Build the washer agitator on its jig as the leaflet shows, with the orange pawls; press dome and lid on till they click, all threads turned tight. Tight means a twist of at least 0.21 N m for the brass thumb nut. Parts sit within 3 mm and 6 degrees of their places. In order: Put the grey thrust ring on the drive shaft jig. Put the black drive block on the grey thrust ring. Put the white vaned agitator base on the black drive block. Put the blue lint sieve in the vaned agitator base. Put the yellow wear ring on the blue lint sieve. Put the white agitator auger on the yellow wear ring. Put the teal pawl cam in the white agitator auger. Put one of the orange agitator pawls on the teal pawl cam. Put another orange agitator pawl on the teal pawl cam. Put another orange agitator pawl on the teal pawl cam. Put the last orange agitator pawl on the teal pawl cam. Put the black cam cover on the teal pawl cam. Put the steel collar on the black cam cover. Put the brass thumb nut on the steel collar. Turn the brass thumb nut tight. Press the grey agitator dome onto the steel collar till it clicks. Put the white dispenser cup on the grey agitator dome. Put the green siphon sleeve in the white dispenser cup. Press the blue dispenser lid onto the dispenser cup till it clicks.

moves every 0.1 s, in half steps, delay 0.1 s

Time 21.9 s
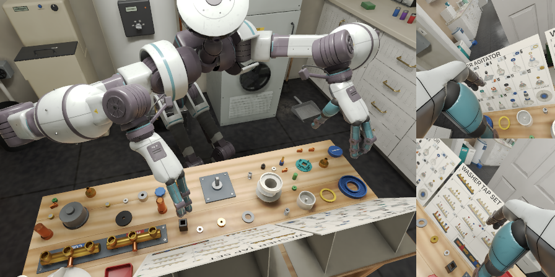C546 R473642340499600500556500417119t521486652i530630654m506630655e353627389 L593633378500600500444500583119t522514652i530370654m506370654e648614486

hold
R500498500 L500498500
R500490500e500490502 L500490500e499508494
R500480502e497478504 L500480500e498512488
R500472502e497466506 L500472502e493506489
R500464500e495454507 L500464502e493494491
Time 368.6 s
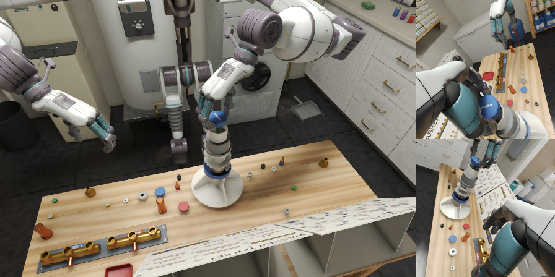C546 R415627371500600500595500468084t521506653i533610655m509610654e312556456 L505618384500600500573500568051t521479653i534408655m509408655e615596463

hold
hold
hold
L502504499500500498500
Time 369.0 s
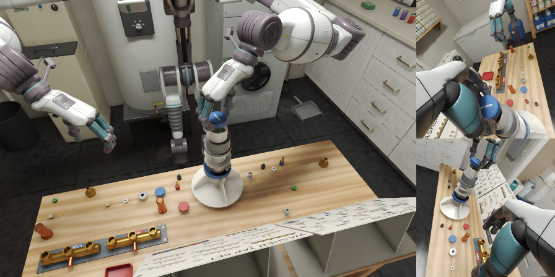C546 R414627371500600500595500468084t521506653i533610655m509610654e312556456 L505618384500600500573501568051t521479653i534408655m509408655e615596463

L502508499
L502510499500500498500
L500510498
L500508498t502489498i499506499
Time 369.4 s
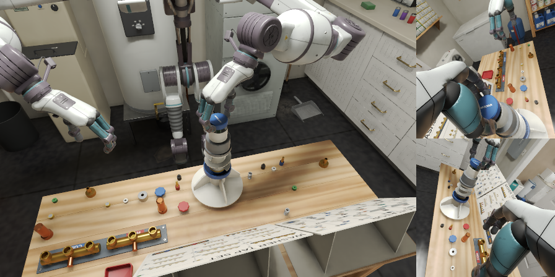C546 R415627371500600500595500468084t521506653i533610655m509610654e312556456 L506619384501600500573499568051t521479653i534408655m509408655e614596463

L500510500
L500510500
L500510500
L500510500
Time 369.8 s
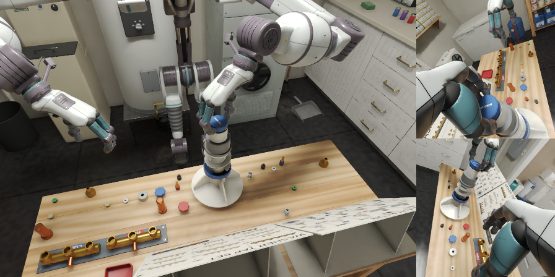C546 R415627371500600500595500468084t521506653i533610655m509610654e312556456 L506621384501600500573499568051t522479653i533407655m509408655e614597463

L500510500
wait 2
Lt501485498i499508499m500507498
Lt502474496i499513498m499512497
L500502500t503464491i499518496m499516494
L500506500m499516495
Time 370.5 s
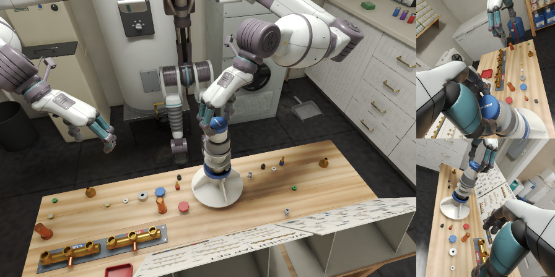C546 R415627371500600500595500468084t521506653i533610655m509610654e312556456 L506622384501600500573499568050t522478653i534408655m509409654e614598464

L500510500t503464491i498520496m500517495
L500514500
L500518500
L500520500
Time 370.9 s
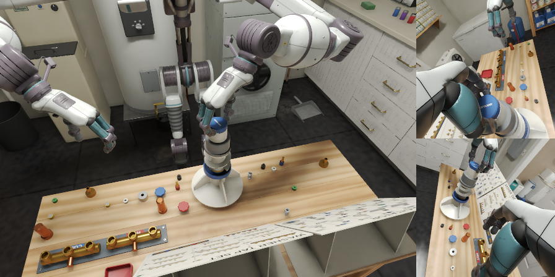C546 R415627371500600500595500468084t521506653i533610655m509610654e312556456 L506623384501600500573500569049t522478653i534408655m509409654e614598464

L500524498
L500528498
L502532500
R501502496 L500500498
